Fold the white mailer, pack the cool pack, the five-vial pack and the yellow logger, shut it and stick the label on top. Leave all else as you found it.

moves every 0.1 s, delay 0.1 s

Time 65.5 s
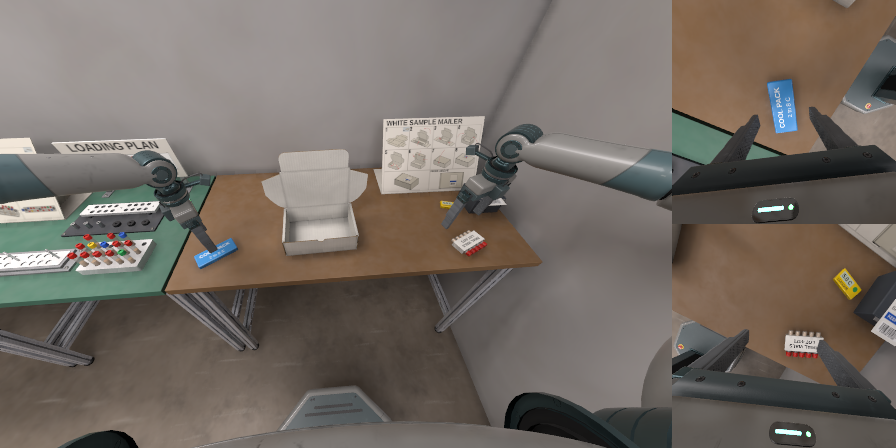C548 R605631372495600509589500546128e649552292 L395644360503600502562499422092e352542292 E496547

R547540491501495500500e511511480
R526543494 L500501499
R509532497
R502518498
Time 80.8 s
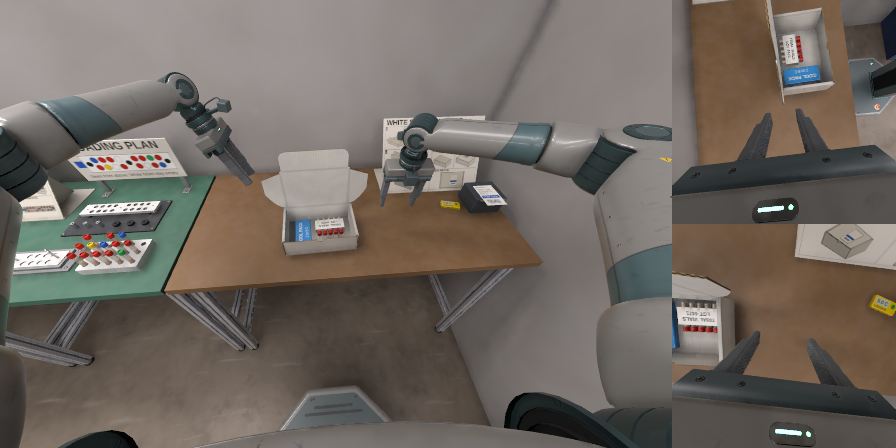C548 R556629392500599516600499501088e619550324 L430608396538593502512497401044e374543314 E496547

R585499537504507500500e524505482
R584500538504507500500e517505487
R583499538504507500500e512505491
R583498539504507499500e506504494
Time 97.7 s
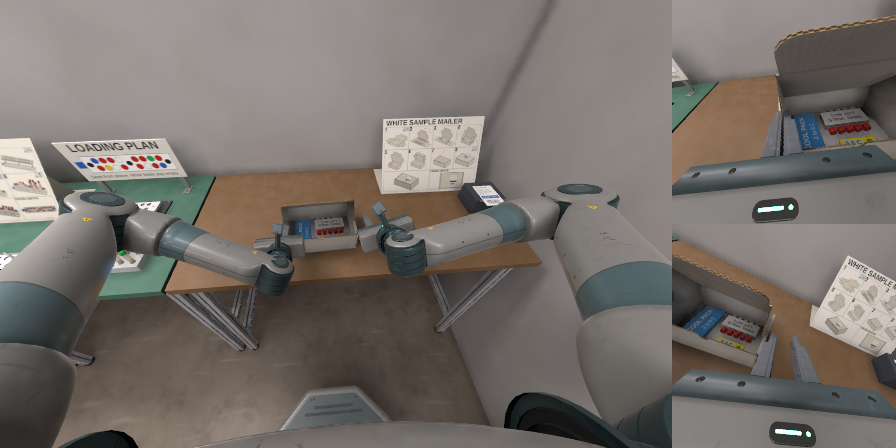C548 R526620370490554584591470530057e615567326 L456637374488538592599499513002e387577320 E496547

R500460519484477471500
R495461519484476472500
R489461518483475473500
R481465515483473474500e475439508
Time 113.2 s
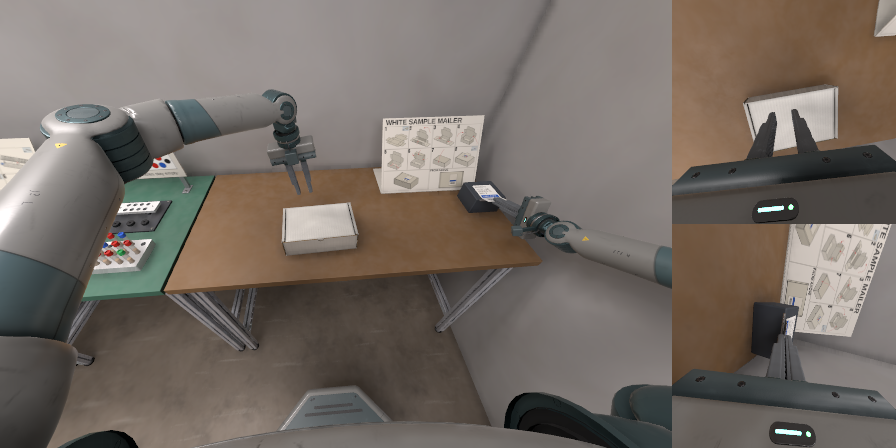C548 R646639406493535594498406535000e657572269 L472620395514599502598486512028e405544331 E496547

hold
R499498501
R499492502
R499486504
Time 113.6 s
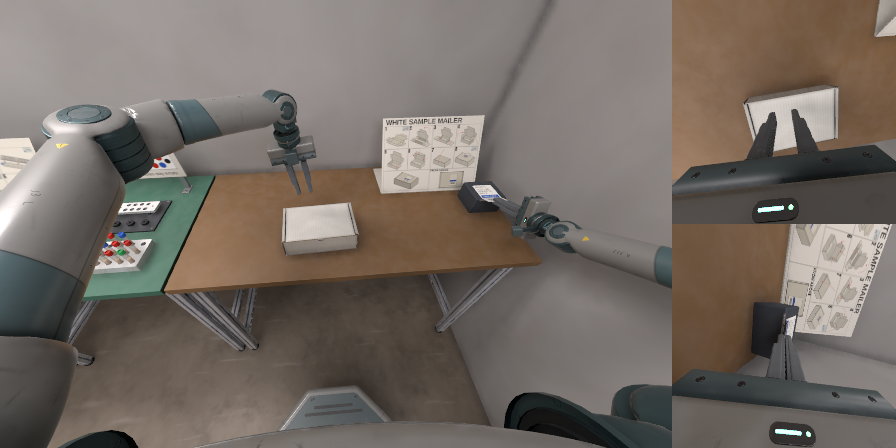C548 R646639406493535593498406535000e657572269 L472620395514599502598486512028e405544331 E496547

R499481505
R498482504
R498481502
R498480502
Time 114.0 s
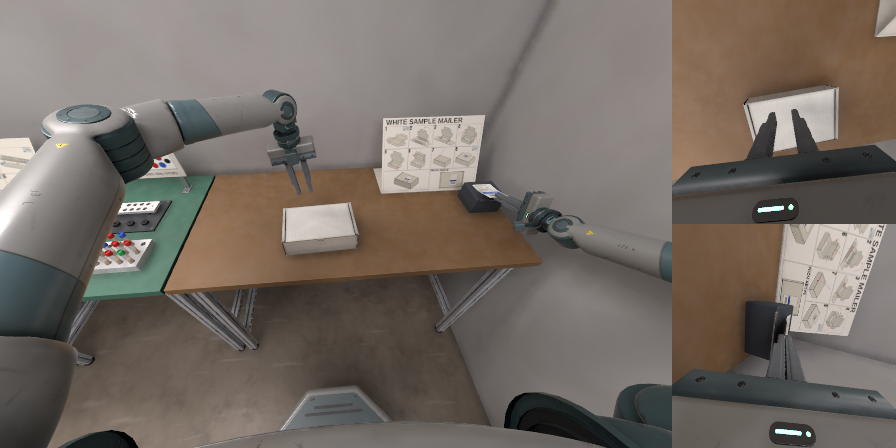C548 R646635407493535594498406535000e657569269 L472621395514599502598486513028e405544330 E496547

R498478501
R499475500
R499470495
R499468490
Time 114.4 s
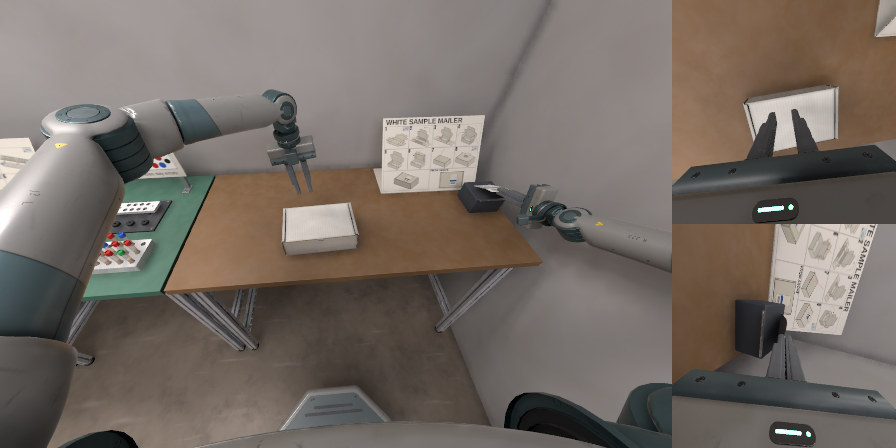C548 R646628408493535594498406535000e658565268 L472620395514599502598486513028e405544331 E496547

R499475490
hold
hold
hold
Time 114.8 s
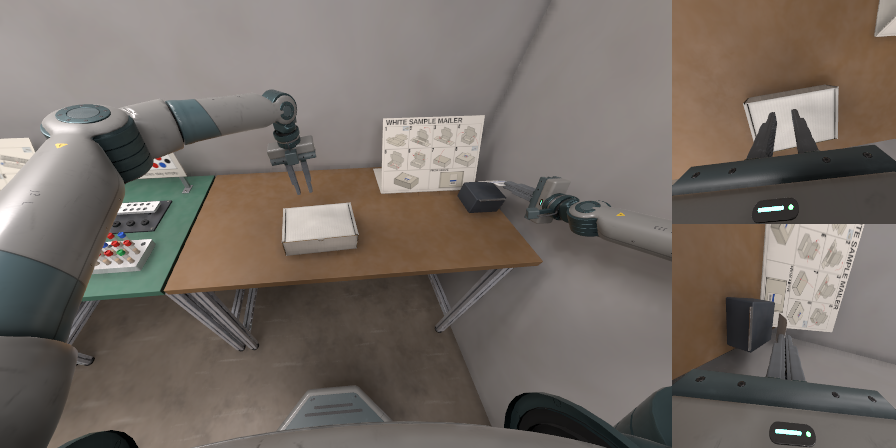C548 R646621406493534594498406534000e660561265 L472620395514599502598486512028e405544331 E496547

hold
R498498499
hold
hold
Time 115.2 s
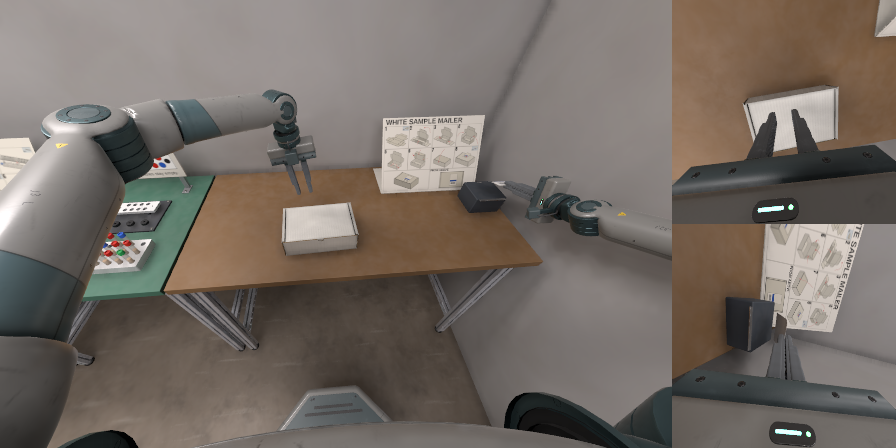C548 R646621406493535594498406535000e660561265 L472620395514599502598486512028e405544331 E496547

hold
R483496496
R465493493
R442490488501499499500
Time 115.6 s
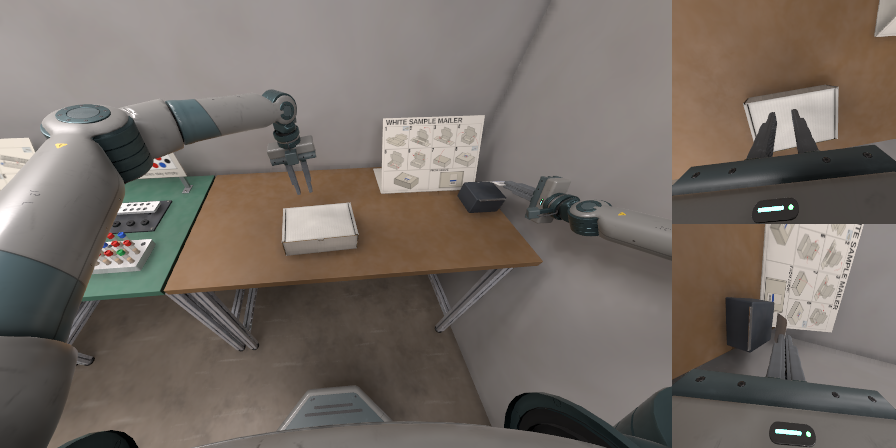C548 R644621405493534594498406534000e659560265 L472620395514599502598486513028e405544331 E496547

R428489485
R418489483
R415490483500499500500
R415492483
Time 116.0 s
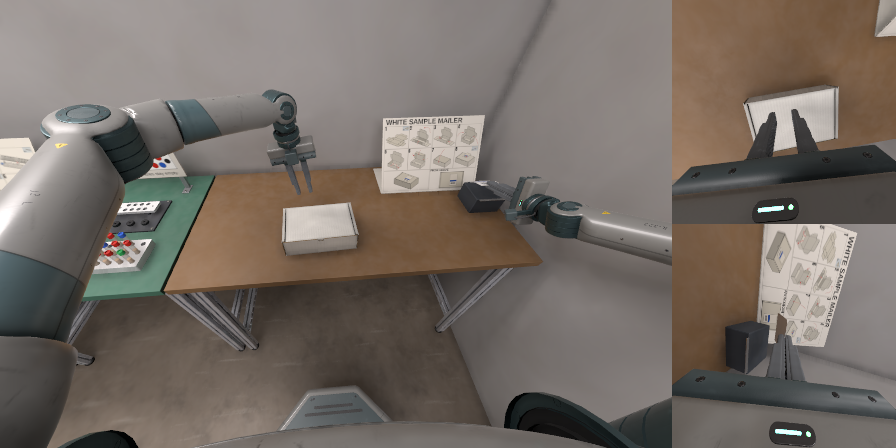C548 R621617401493534594497406534000e659559268 L472620395514599502598486513028e405544331 E496547

R414494483e489504533
R414496482500499500500e484506541
R414498483500498500500e479509547
R414499483e474512552
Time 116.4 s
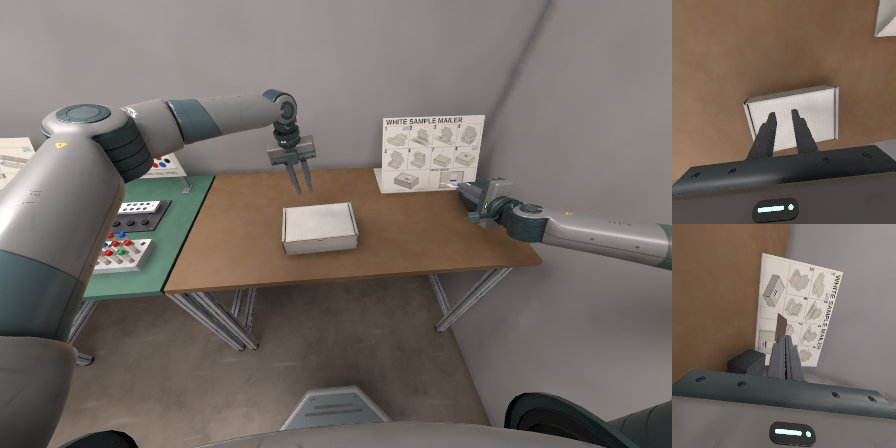C548 R593615396492534594497406534000e655560280 L472620395514599502598486513028e405544331 E496547

R414500483e468512558
R414500482500499500500
R414499482
R414500482500499500500
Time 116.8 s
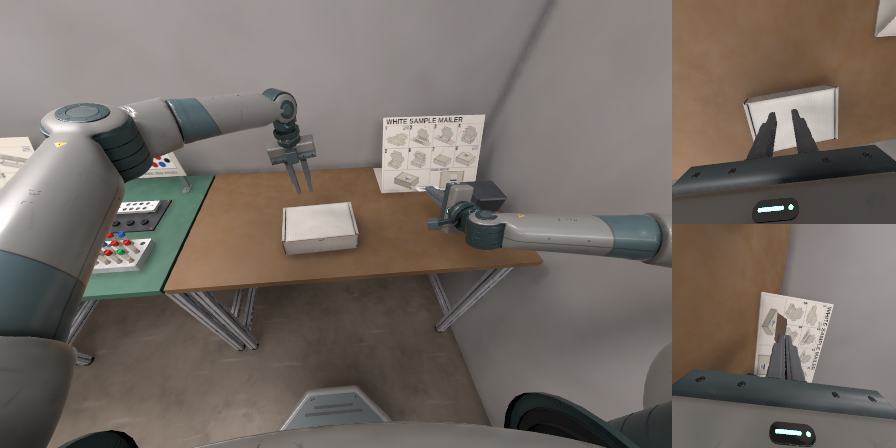C548 R565615390491534594497406534000e644565298 L472620395514599502598486513028e406544331 E496547

R414500483e440520564
R414500483500499500500e432521562
R414499482e426520559
R414500482500499500500e421522553
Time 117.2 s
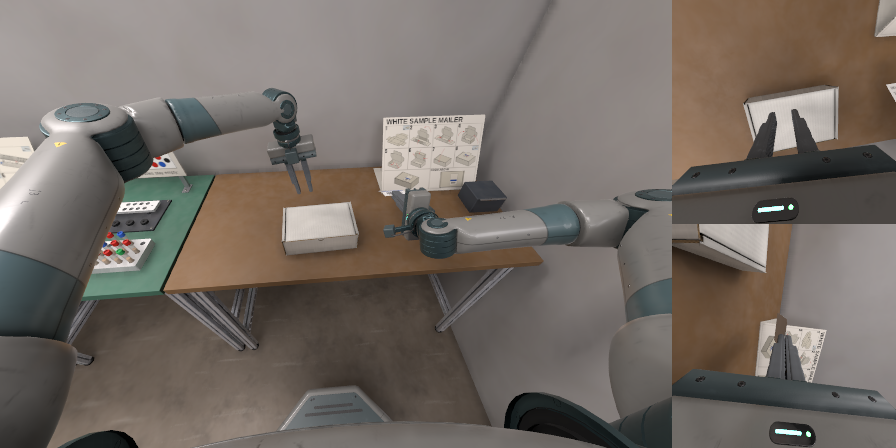C548 R538616385490534593496406534000e623572319 L472620395514599502598486513028e406544331 E496547

R414500482e416523547
R414500482e413521541
R415501482500499500500e412521533
R420505483e416521524
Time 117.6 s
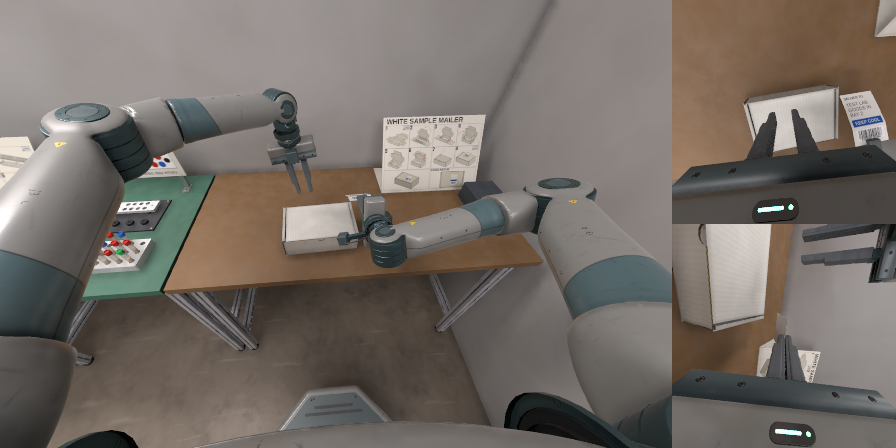C548 R510616379489534593496406534000e595579333 L472620395514599502598486513028e406544330 E496547

R429512485e426523515
R450524489500499500500e448522506
R471533492
R488531494
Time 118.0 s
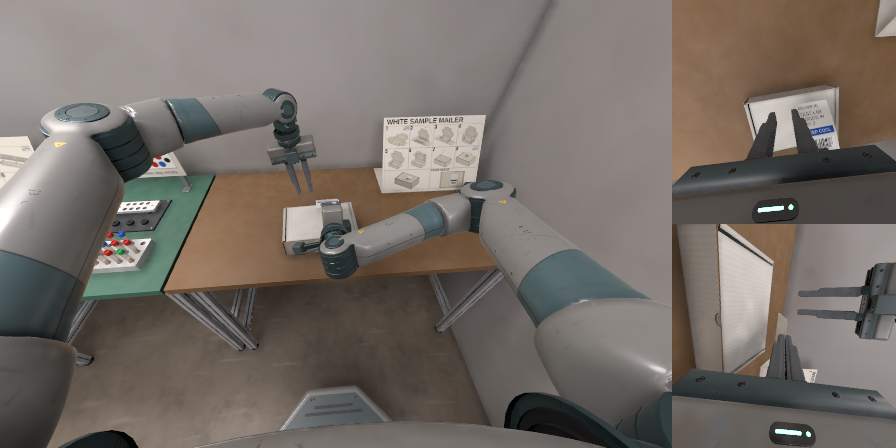C548 R488621375489534593496406534000e575586337 L473620395514599502598486513028e407544330 E496547

R497525493
R501518493
R501516492 L502501498
R501515492 L511510495500500504500
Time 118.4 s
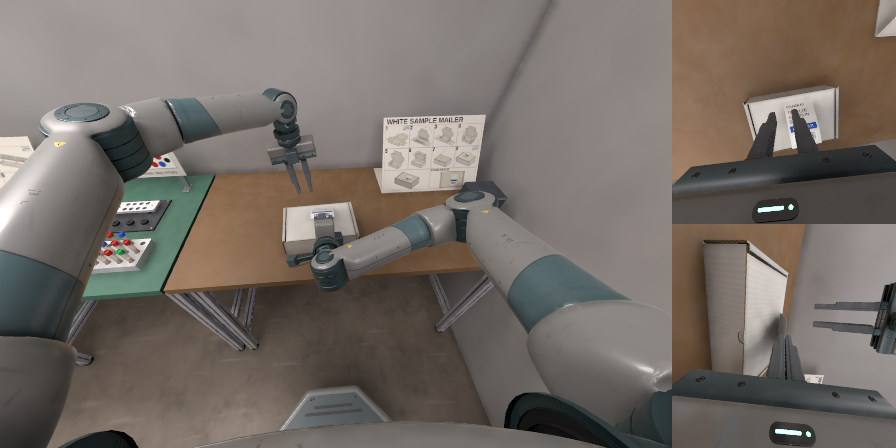C548 R486630374488534593496406534000e574592335 L472620395514599502598486512028e406544330 E496547

R501516492 L523522491499500508500e533507509
R501515494 L533531488499500511500e547508512
R502512496 L535534487499500511500
R502507498 L526535490499500508500
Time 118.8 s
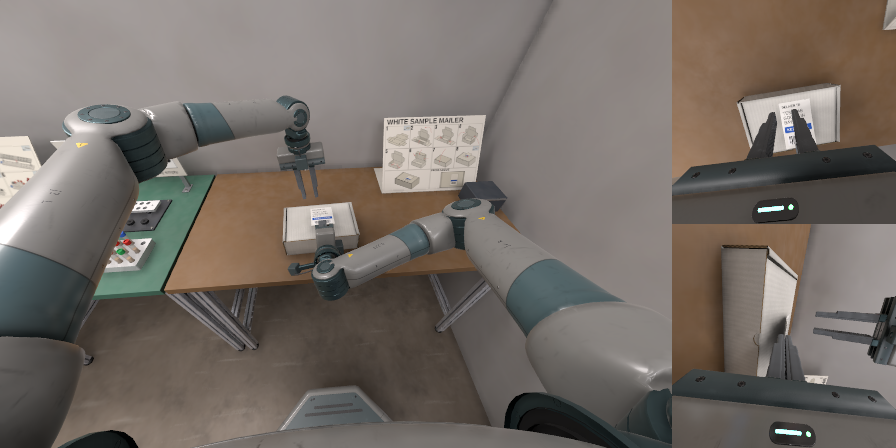C548 R487635372488534593496406534000e574595333 L480627393506600501599494513028e418546333 E496547

L513534493
R499501498 L503532495500500502500
L500527497
L499517498
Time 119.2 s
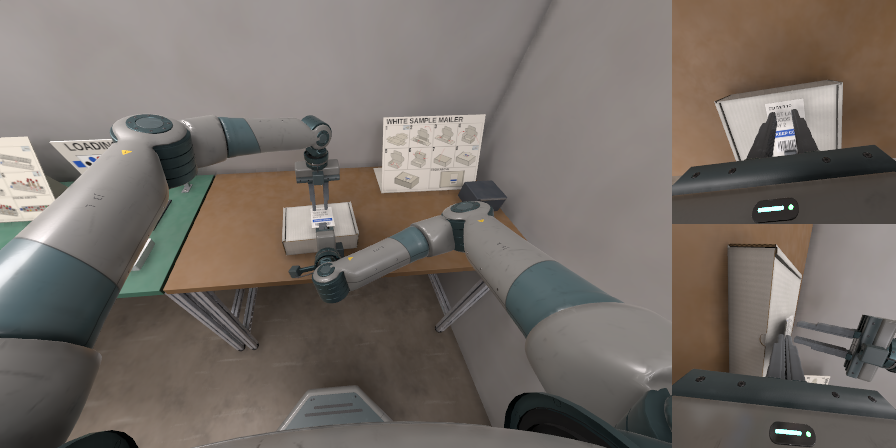C548 R487637371488534593496406534000e574596333 L484638391500600500599500513028e423551335 E496547

R500499499500500500514
R500497499 L500503499
R500496498
R500496499
